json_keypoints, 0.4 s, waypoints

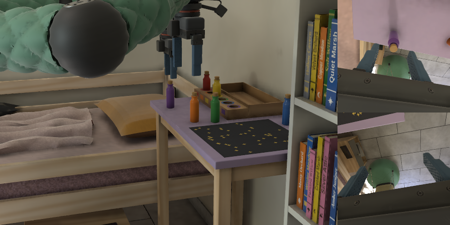R 663 -330 1016, 0 0 -100, 0 -100 0, 110. L 796 136 901, 0 0 -100, -7 -100 0, 56. Base. Camera 194 -1469 1249, 33 90 -27, 94 -35 -1
{"right": {"points": [663.2, -329.9, 1136.2, 662.9, -264.7, 1016.2, 662.9, -394.7, 1016.1]}, "left": {"points": [796.2, 135.8, 1021.3, 793.3, 97.5, 901.4, 798.6, 173.7, 901.3]}, "base": [0.0, 0.0, 0.000]}

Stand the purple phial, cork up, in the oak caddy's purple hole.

{"right": {"points": [663.0, -330.0, 1136.3, 662.8, -264.9, 1016.4, 662.8, -394.9, 1016.3]}, "left": {"points": [797.4, 135.4, 954.7, 794.5, 97.0, 834.9, 799.8, 173.2, 834.6]}, "base": [0.0, -0.1, 0.000]}
